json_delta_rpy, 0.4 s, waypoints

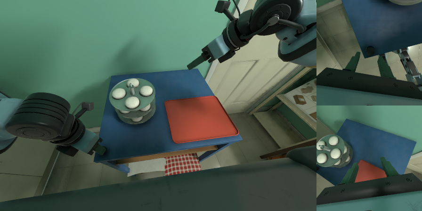R 556 -201 1034, 48 37 -80, 62 -79 1, 66. L 342 198 866, 0 0 -100, -49 -87 0, 52. Base. Camera 205 -9 1250, 60 -8 -79, -13 -99 0

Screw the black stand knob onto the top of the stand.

{"right": {"position": {"x": 0.1, "y": -0.2, "z": 0.1}}, "left": {"position": {"x": 1.6, "y": -5.0, "z": -40.1}, "rotation": {"roll": 0.2, "pitch": 0.1, "yaw": 15.1}}, "base": {"forward": -0.1, "left": -0.1, "turn_left": 0.0}}
